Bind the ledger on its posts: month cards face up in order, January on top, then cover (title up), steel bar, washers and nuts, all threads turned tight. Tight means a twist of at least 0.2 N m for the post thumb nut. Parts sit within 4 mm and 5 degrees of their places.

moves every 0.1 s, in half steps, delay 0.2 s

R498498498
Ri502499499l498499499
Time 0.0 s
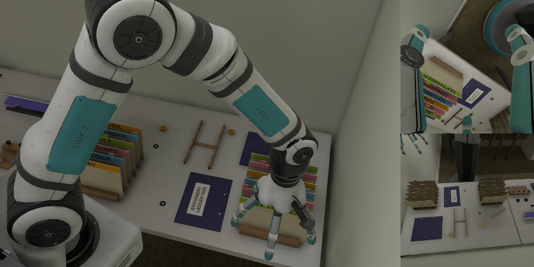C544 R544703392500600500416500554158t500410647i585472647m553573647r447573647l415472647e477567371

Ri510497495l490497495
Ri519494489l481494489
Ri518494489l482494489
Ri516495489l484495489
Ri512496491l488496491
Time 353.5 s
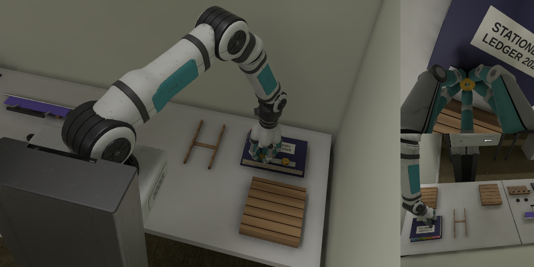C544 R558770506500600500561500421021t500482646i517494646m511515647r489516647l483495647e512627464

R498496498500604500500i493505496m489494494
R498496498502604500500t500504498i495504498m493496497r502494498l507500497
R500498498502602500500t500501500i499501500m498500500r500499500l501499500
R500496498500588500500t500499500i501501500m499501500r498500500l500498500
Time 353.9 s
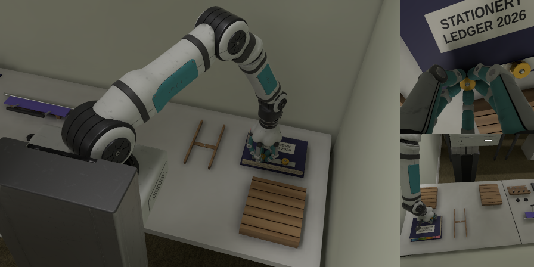C544 R557770506500600500488500401021t500482647i516491646m513514647r491517647l482497647e512627463

R498496498500518500500m499501500l500498500
R498496498500440500500t500499499i502502499m500502499r498499499l500498499
R498496498500404500500t500499499i501501499r499500499l499499499
R498496498500398500500t500496499i504499499m502504499r497503499l496499499
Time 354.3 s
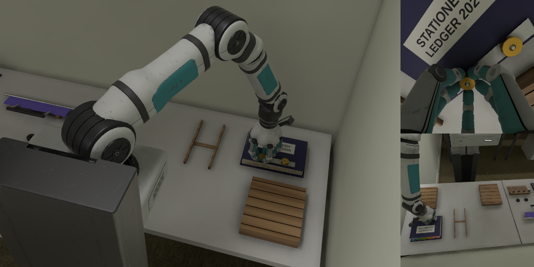C544 R557770506500600500474500403025t500480647i518492647m513515648r489517647l481495648e512626463

R500498498500398500500t500496500i505499500r497503500l495498499
R500498498500398500500m501503500r498502500l497498500
R500498498500398500500i502501501
R498498498502398500500
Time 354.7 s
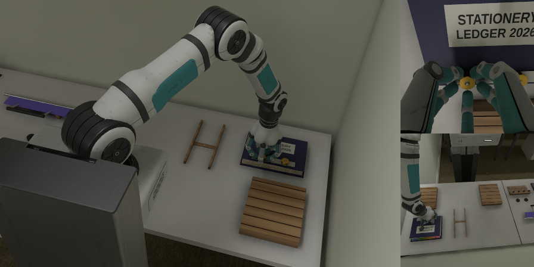C544 R558770506500600500550500413032t500477646i522492646m515519647r486520647l477493646e512627463

R498498498502400500500
R500498498500400500500
R500498498500398500500
R498498498500398500500
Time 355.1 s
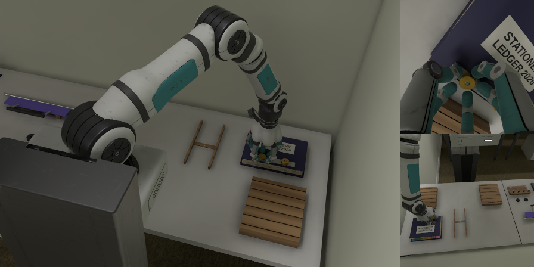C544 R558770506500600500596500472032t500476647i523493647m515519647r486520647l477492647e512626463

R498498498500398500500
R498498498500398500500
R500498500502398500500
R500498500502398500500
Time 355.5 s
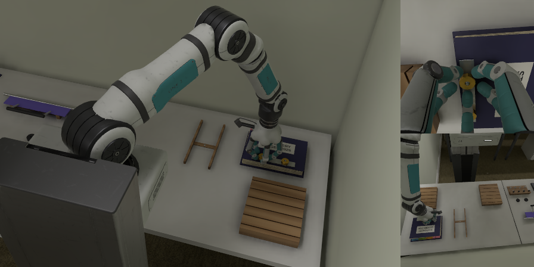C544 R557770506499600500588501548032t500476647i523493647m515519647r486520647l477492647e512627463

R500498498500398498500
R498498498500398498500
R498498498500398500500
R498498498500398500500
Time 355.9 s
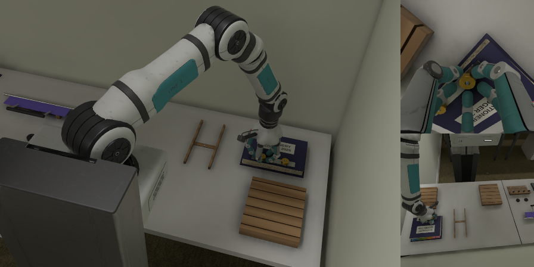C544 R558770506500600500529500596032t500476647i523493647m515519647r486520647l477492647e512626463

R500498498500398500500
R500496498500398500500
R498498498500398500500
R498498498500398500500
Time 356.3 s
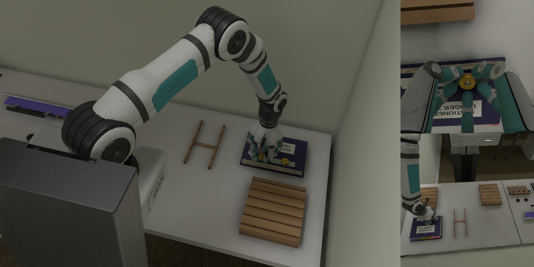C544 R558770506500600500454500589032t500476647i523493647m515519647r486520647l477492647e512626463

R498498498500398500500
R500498498502400500500
R500500500502400500500
R500500498500398498500t500503500i497501500m498498500r501497500l503501500
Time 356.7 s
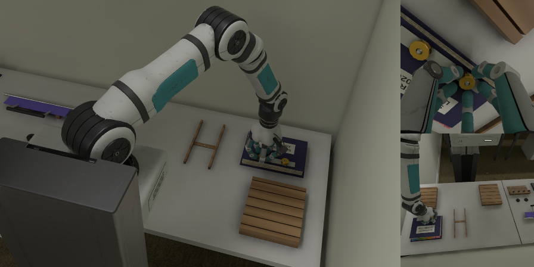C544 R557770506499600500405499531032t500476647i523493647m515519647r486520647l477492647e512627463

R498500498500398498500t500505500i495501500m497496500r502496500l505502500
R498498498500408500500t500505500m497496500r503496500
R498498498500446500500t500505500i495502500m497496500r503496500l505502500
R498498498502482500500t500503500i495502500m497496500r503496500l505502500
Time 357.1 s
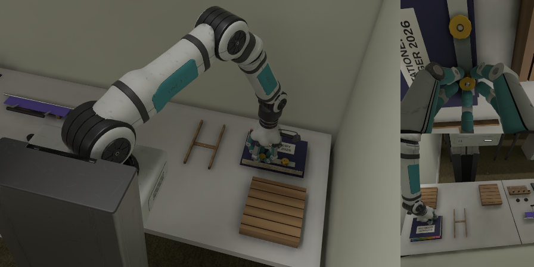C544 R557770506500600500409500458025t500480647i519494647m512517647r488517647l480494647e512627464

Rt500501499i499501499m499499499r501499499l502501499
Rt500504498i494501497m496495497r504495497l506502497
R500500498500510500500t500508496i490503494m494491494r506492494l510504494
R500498498500548500500t500510495i487504493m493489493r508490493l513505493
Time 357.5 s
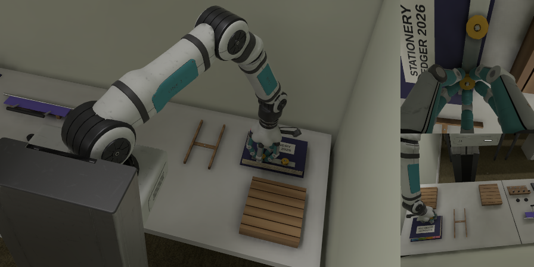C544 R557770506500600501413500451023t500481647i518494647m511516647r489515647l482494647e512626463

R500498498500584500500
R500496498500600500500i489506493m492491493l512503493
R500496498500602500500i489508494m489493494r502487494l512499494
R500496500500602500500i491510494r500485494l513495494
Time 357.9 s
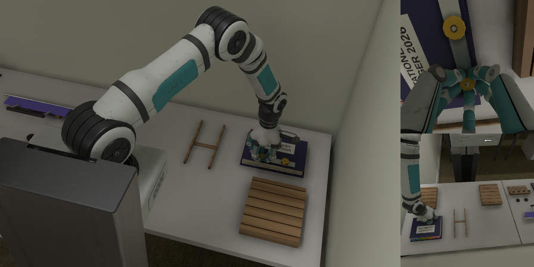C544 R558770506500600500400500502021t500482646i515491646m514512646r493518646l482499646e512627463

R498496500500602500500i493512495m485497495r499484494l514491494
R498496500500604500500i494514495m484498495r498483494l515489494
R498496500500604500500m483499495
R500496500500604500500
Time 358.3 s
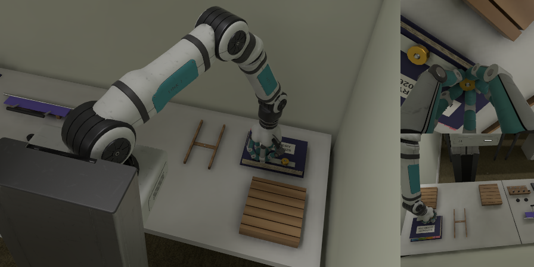C544 R558770506500600500430500571021t500483646i514490646m516510646r494518646l483496646e512627463

R500496500500604500500i494513495r497482493l514500493
R502498502502604500500t501507496i494511495l511505494
R502498502502604500500t501507496i494508496m486497494l509509495
R502498502500604500500
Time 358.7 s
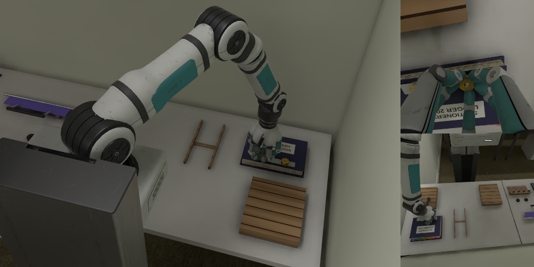C544 R557770506500600500499500600020t500483646i516495646m513513646r490517647l485489646e512627463

R502500500500604500500
R500504498500604500500t501504499i495503497m492498498r504496498l506502497
R497508496500604500500t500501500i494498497m500495499r506500499l504503498
R498508498500604500500t500502499i493499496m499494497r507499498l505502497
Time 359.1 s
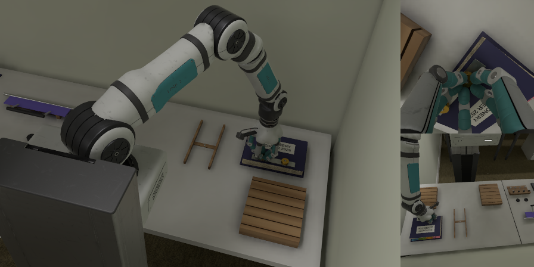C544 R558769506500600500570500572013t500486644i516498645m506514645r488508644l486495645e512626463

R498510498500604500500t500503499i492501496m498493496r505497497l506502496
R498510498500604500500t500504498i491504495m496494495r505495496l508500495
R498510498502602500500
R498510498502602500500t500503498i493506496m493496496r502494496l508499496
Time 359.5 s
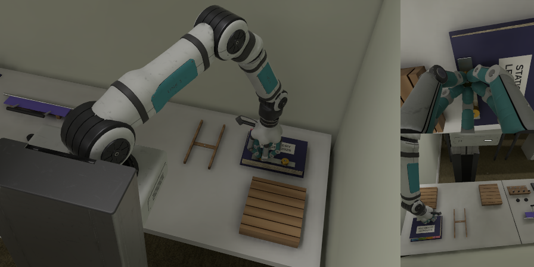C544 R558769506500600500600500502012t500487644i514491645m511510645r493512644l484499645e512626463

R498510500500604500500t500498500i499504498m497501499r498498499l502497499
R498508498500594500500t500495502i504502501m500505501r495501501l498496501
R498508498500556500500t500489503i510500502m503510502r492506502l493494502
R500508498500520500500t500487504i512500503m505512503r490507503l491493503
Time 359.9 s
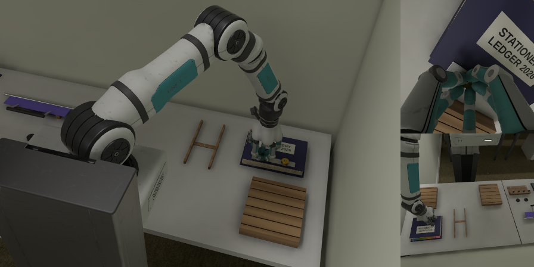C544 R558769506500600500575500434014t500486643i513492644m511510644r494515644l483500644e512626463

Rt500487503m503508502r492505502l491492502
Rt500494501i504500501m501504501r496502501l495494501
R497496496t500499500r499500500l500498500
R498496498500490500500t500500499i502499500m502502500r499502500l499500500
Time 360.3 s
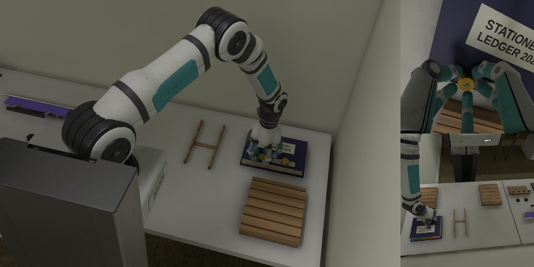C544 R558770506500600500569500427036t500473647i524493647m514521647r485520647l475491647e512627463

R498494498500452500500t500497500i505498500m504504500r497505500l496500500
R498490498500416500500t500493500i508497500m506507500r495507500l492498500
R500488498500400500500t500490500i510496500m507509500r494509500l490497500
R500486498500398500500m505507500
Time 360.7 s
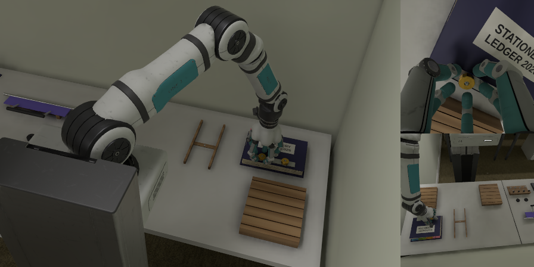C544 R558769506500600500589500455044t500470647i528491647m517524647r482524647l472491647e512626463

R498484498500398500500
R498480498500398500500
R500478500500398500500
R500482500500398500500
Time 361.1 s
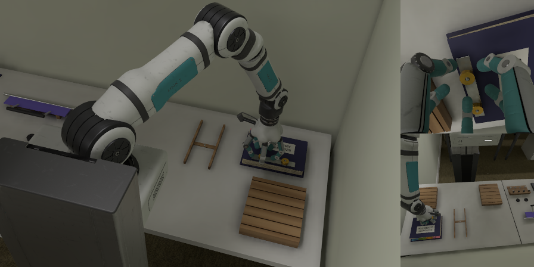C544 R558766506500600500595500530059t500462646i536488647m522531647r478531647l464488647e511623463

R498486498500396500500
R498488498500396500500
R498490498500408500500
R500494498500446500500
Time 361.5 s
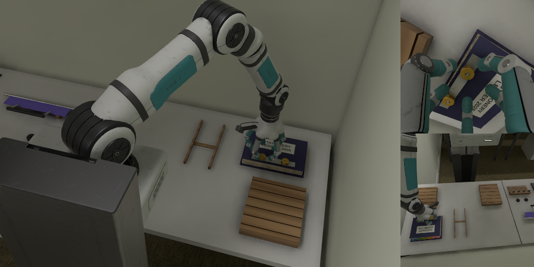C544 R558763506500600500546500589060t500462646i536488647m522531647r478531647l464488647e510621462

hold
R500498498500498500500
R498498498
hold
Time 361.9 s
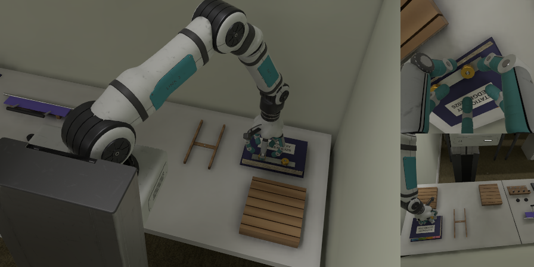C544 R558762506500600500523500597060t500462646i536488647m522531647r478531647l464488647e510621462

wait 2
Rt500496501i506499501m502503501r498503501l495498501
Rt500483505i519494503m510514504r490513504l482494503
Rt500466505i546485500m519526504r479528504l454485500
Rt500458500i565479486m526536499r474535499l434479486
Rt500465496i557481480m521529497r478530496l442481480
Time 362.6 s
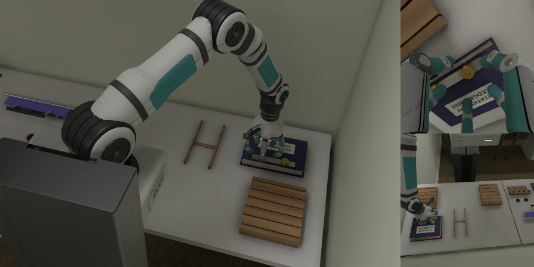C544 R558762506500600500523500597091t500446651i554482650m531543650r469543651l446482650e510621462

Rt500479495m514519495
Ri515495489m506508497l485495488
Ri506498495
Rt500500499m500501500
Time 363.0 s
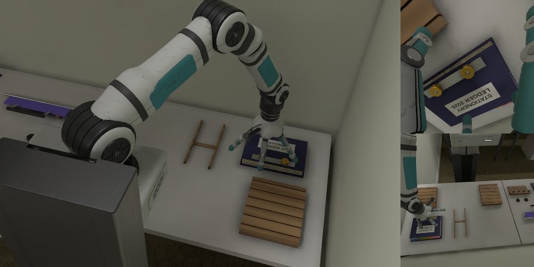C544 R558762506500600500523500597158t500411647i610464632m552572647r448572647l389464631e510621462

Rt500509500m498497500r502497500
Rt500512500m496494500r504495500
Rt500512500m494492500r506492500
Rt500508499m494492499r506492499
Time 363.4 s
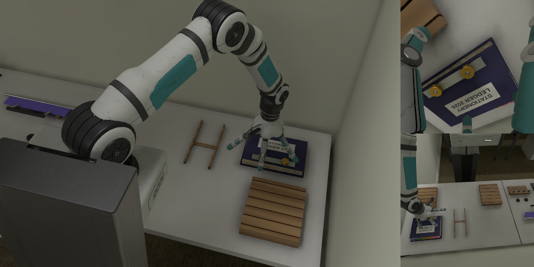C544 R558762506500600500523500597153t500418647i613463629m550569647r449569647l391464632e510621462

Rt500506500m494491500r506492500
Rt500504500m494491500r506492500
Rt500504500m493491500r506492500
Rt500505500m493491500r506491500
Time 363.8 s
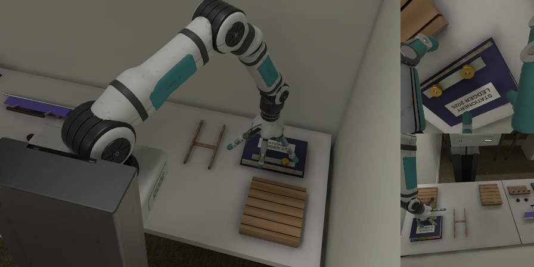C544 R558762506500600500523500597130t500427647i613463629m543559647r457560647l391464633e510621462

Rt500506500m493491500r506492500
Rt500507500m493491500r506491500
Rt500508500m493491500r507491500
Rt500508500m493490500r507491500
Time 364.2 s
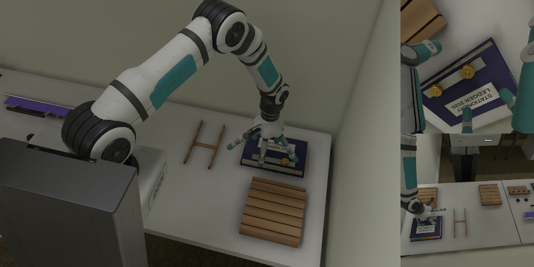C544 R558762506500600500523500597109t500434647i613463629m535548647r464550647l391464633e510621462

Rt500508500m493490500r507491500
Rt500508500m493490496r507491499
Rt500508500m493490492r507490495
Rt500510500m493491489r507490491
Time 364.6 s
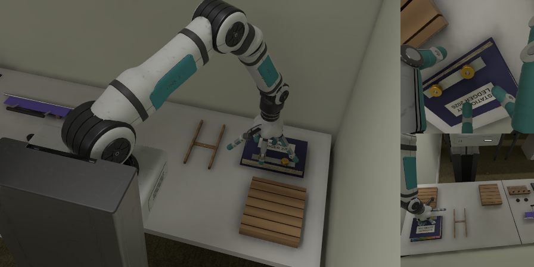C544 R558762506500600500523500597084t500444647i613463629m527537646r472539647l391464633e510621462

Rt500511499m494491489r507491488
Rt500511495m494492493r506492490
Rt500511491m498497497r506492494
Rt500511488m498497499r502497497
